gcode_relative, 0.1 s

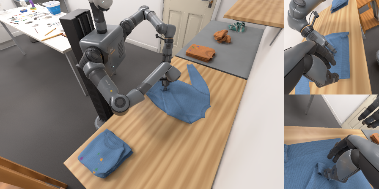R 469 4 32, -1 0 -100, -35 94 0, 27, tips 17 25 124, 25 68 124, 6 69 125, -14 68 121. L 425 160 132, 0 0 -100, -20 98 0, 21, tips 17 -28 124, 25 -65 125, 6 -65 125, -14 -66 121. Camera 561 -737 733, -23 64 -73, 95 31 -3

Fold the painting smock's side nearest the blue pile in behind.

T1 G91 G1 X0.4 Y-0.2 Z7.5 A0.0 B0.0 C0.0 S27.0
T2 G91 G1 X0.0 Y0.0 Z0.0 A0.0 B0.0 C0.0 S20.9
